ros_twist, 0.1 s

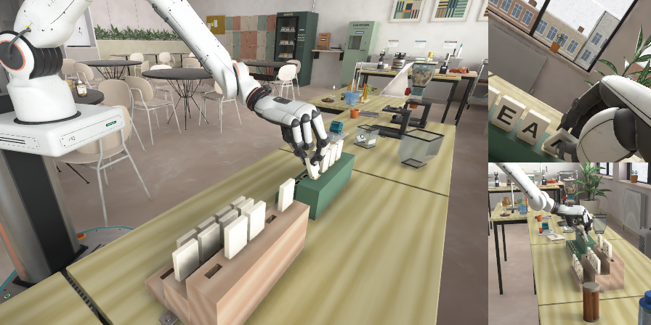R 854 40 144, 42 -7 -90, 83 -37 42, 6, tips 21 49 176, 34 76 177, 8 76 177, -15 61 79, -31 60 72. Base. Camera 838 -607 418, -22 88 -43, 97 26 2

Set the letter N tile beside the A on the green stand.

twist: {linear: {x: 0.056, y: -0.002, z: -0.016}, angular: {x: -0.07, y: 0.35, z: 0.03}}
gripper: {position: 0.000}
thumb: {thumb_x: 0.000, thumb_y: 0.000, thumb_z: 0.000}
index: {index_x: 0.000, index_y: 0.000, index_z: 0.000}
middle: {middle_x: 0.000, middle_y: 0.000, middle_z: 0.000}
ring: {ring_x: 0.000, ring_y: 0.000, ring_z: 0.000}
little: {little_x: 0.000, little_y: 0.000, little_z: 0.000}
cmd_vel: {linear: {x: 0.000, y: 0.000}, angular: {z: 0.00}}
